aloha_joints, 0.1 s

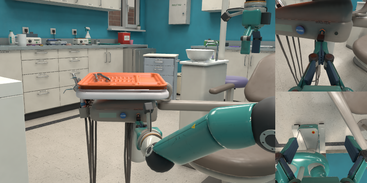R joints -12 47 26 -21 110 5, 582 -207 940, 0 0 -100, 0 -100 0, 96. L joints 5 80 47 -67 -45 33, 825 54 708, 78 -63 0, -63 -78 0, 0. Torso joints 319. Camera 308 704 983, 62 -76 -19, -77 -63 1
[0.081, 1.398, 0.818, -1.177, -0.783, 0.577, 0.00, -0.201, 0.820, 0.457, -0.365, 1.915, 0.086, 1.00, 0.319]

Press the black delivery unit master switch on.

[0.074, 1.381, 0.832, -1.173, -0.775, 0.577, 0.01, -0.201, 0.820, 0.458, -0.364, 1.915, 0.086, 1.00, 0.319]
